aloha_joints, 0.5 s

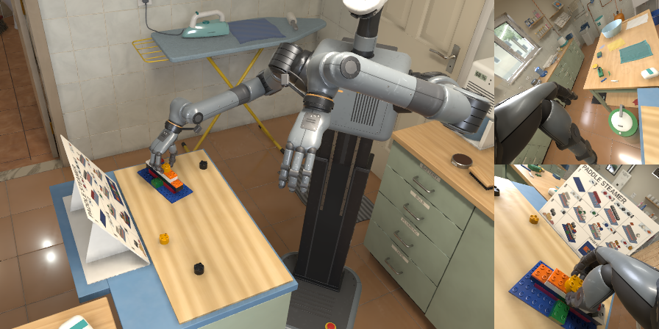R joints -47 23 35 118 50 -51 -6, 223 -591 96, 2 3 -100, 91 -42 1, 27, tips 17 22 123, 25 68 125, 6 65 124, -14 43 56. L joints 104 40 -62 75 -107 91 -124, 593 -45 538, 0 0 -100, -100 0 0, 96, tips 17 13 122, 29 -106 123, 6 -107 125, -18 -107 121. Torso joints 829. Camera 1415 114 1191, -75 -25 -62, -35 93 5
[1.813, 0.693, -1.082, 1.315, -1.869, 1.584, -2.160, 1.00, 0.017, 0.013, 0.122, 0.029, -0.106, 0.123, 0.006, -0.107, 0.125, -0.018, -0.107, 0.121, -0.825, 0.402, 0.614, 2.054, 0.873, -0.885, -0.103, 0.29, 0.017, 0.022, 0.123, 0.025, 0.068, 0.125, 0.006, 0.065, 0.124, -0.014, 0.043, 0.056, 0.829]

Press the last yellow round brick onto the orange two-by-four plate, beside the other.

[1.812, 0.693, -1.082, 1.316, -1.869, 1.584, -2.159, 1.00, 0.017, 0.013, 0.122, 0.029, -0.106, 0.123, 0.006, -0.107, 0.125, -0.018, -0.107, 0.121, -0.846, 0.416, 0.647, 2.109, 0.890, -0.924, -0.071, 0.55, 0.017, 0.011, 0.123, 0.027, 0.081, 0.124, 0.006, 0.082, 0.124, -0.013, 0.040, 0.065, 0.829]
